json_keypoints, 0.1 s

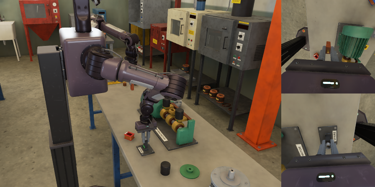R 327 -105 70, 0 0 -100, -100 0 0, 15. L 377 263 272, 0 0 -100, 100 0 0, 15. Base. Camera -99 -1091 850, 34 84 -42, 93 -36 1
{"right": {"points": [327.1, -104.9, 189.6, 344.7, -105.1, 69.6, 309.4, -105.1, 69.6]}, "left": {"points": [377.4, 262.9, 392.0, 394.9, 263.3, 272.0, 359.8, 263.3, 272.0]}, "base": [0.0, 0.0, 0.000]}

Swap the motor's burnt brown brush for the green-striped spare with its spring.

{"right": {"points": [326.8, -104.7, 215.3, 340.9, -105.0, 95.3, 312.4, -105.0, 95.3]}, "left": {"points": [377.3, 262.9, 392.2, 391.2, 263.2, 272.2, 363.4, 263.2, 272.2]}}
